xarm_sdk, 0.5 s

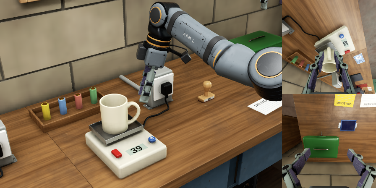R 642 -216 1141, 0 0 -100, 0 100 0, 106. L 499 526 1053, 13 23 -97, -86 51 1, 32. Camera -239 1040 1538, 73 -49 -48, -57 -82 -2
right.set_servo_cartesian([641.7, -215.7, 1140.5, -179.9, -0.1, 179.9])
right.set_gripper_position(850)
left.set_servo_cartesian([499.0, 526.0, 1052.5, 179.6, 14.9, -120.6])
left.set_gripper_position(253)

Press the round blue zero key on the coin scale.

right.set_servo_cartesian([641.5, -215.5, 1140.7, -180.0, 0.0, 179.9])
left.set_servo_cartesian([466.8, 524.8, 1034.3, 180.0, 14.8, -120.5])
left.set_gripper_position(0)
